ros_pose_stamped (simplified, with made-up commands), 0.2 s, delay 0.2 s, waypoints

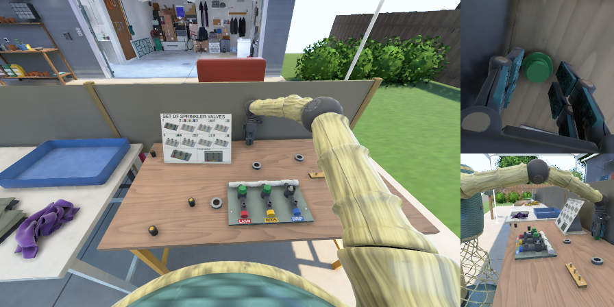R 1005 -138 41, 0 0 -100, -100 -5 0, 45. Base. Head 0 41. Camera 135 -1 667, 76 -1 -65, -1 -100 0
pose: {position: {x: 1.0051, y: -0.1378, z: 0.0414}, orientation: {x: 0.726, y: -0.688, z: 0.000, w: 0.002}}
gripper: {position: 0.0447}
base: {forward: 0.0000, left: 0.0000, turn_left: 0.000}
head: {pan: -0.007, tilt: 0.713}

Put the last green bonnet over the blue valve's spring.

pose: {position: {x: 1.0052, y: -0.1384, z: 0.0331}, orientation: {x: 0.726, y: -0.687, z: 0.001, w: 0.001}}
base: {forward: 0.0001, left: 0.0000, turn_left: 0.000}
